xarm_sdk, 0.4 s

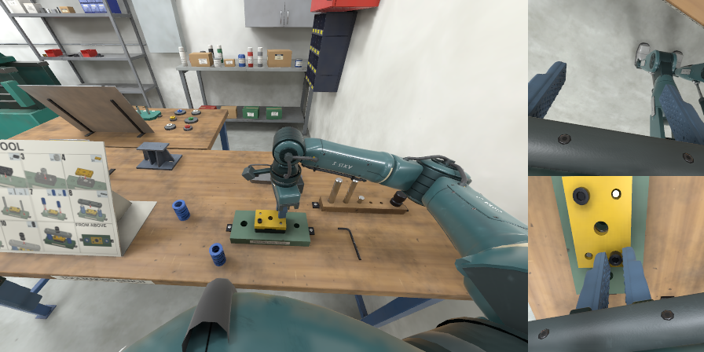R 398 -131 78, 0 0 -100, 100 -6 0, 15. L 272 389 134, 0 0 -100, 0 -100 0, 97. Base. Head -13 41. Camera 111 -18 475, 73 -16 -66, -22 -98 0
right.set_servo_cartesian([398.4, -131.0, 78.0, 180.0, -0.3, 86.3])
right.set_gripper_position(116)
left.set_servo_cartesian([272.0, 389.2, 134.0, -179.8, 0.0, 0.0])
left.set_gripper_position(749)
base.move(0.0, 0.0, 0.0)
head.move(-12.6, 41.3)

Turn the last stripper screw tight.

right.set_servo_cartesian([398.8, -131.5, 77.7, 180.0, -0.2, 126.6])
right.set_gripper_position(199)
left.set_servo_cartesian([272.2, 389.1, 134.1, -179.8, 0.0, 0.0])
base.move(0.0, 0.1, 0.0)
head.move(-12.5, 41.3)
